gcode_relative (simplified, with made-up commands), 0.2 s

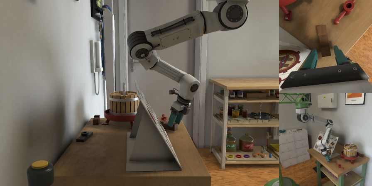R 516 -216 40, 30 -26 -92, -66 -75 0, 55. Base. Camera 671 1057 410, 2 -99 -17, -100 -1 -1

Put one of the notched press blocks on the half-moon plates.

G91 G1 X0.0 Y-0.1 Z0.3 A0.0 B0.0 C0.0 S15.1
